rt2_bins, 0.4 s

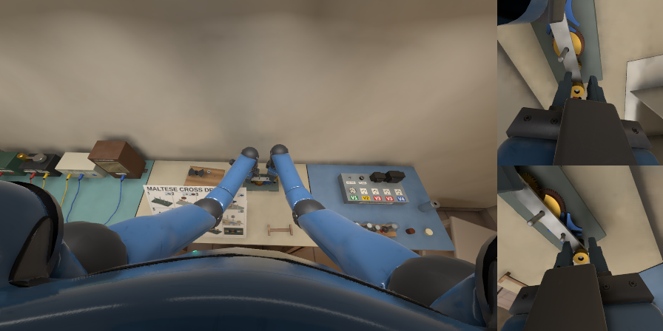R 561 -86 66, -1 0 -100, 92 -40 -1, 29. L 536 40 69, 1 0 -100, -94 35 -1, 29. Base. Camera 98 6 941, 51 5 -86, 9 -100 0

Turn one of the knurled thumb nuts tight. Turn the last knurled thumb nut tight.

0 124 129 128 128 128 128 178 133 127 128 128 128 128 180 128 128 128
